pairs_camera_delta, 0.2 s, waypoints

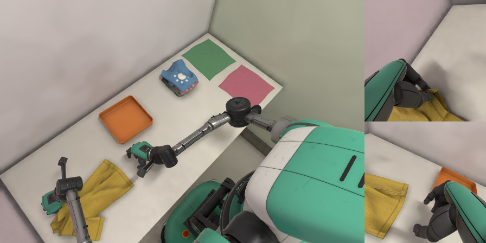R -201 168 903, -35 57 74, -70 -68 19, 29, tips 15 16 124, 15 78 125, 7 43 74, -10 40 66, -22 39 60. L -481 314 859, -5 44 89, 93 -31 20, 0, tips 15 -38 125, 17 -52 126, 7 -45 63, -10 -43 56, -22 -42 51. Base. Camera 992, 10 -46 -88

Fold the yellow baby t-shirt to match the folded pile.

R: position x=+0 y=+0 z=+0 thumb thumb_x=+0 thumb_y=+0 thumb_z=+0 index index_x=+0 index_y=+0 index_z=+0 middle middle_x=+0 middle_y=+0 middle_z=+0 ring ring_x=+0 ring_y=+0 ring_z=+0 little little_x=+0 little_y=+0 little_z=+0 | L: position x=-6 y=-8 z=-4 rotation rx=-0.2 ry=+0.7 rz=+1.3 thumb thumb_x=+5 thumb_y=-35 thumb_z=-18 index index_x=+7 index_y=+33 index_z=-18 middle middle_x=+0 middle_y=+0 middle_z=+0 ring ring_x=+0 ring_y=+0 ring_z=+0 little little_x=+0 little_y=+0 little_z=+0 | base forward=+0 left=+0 turn_left=+0.0
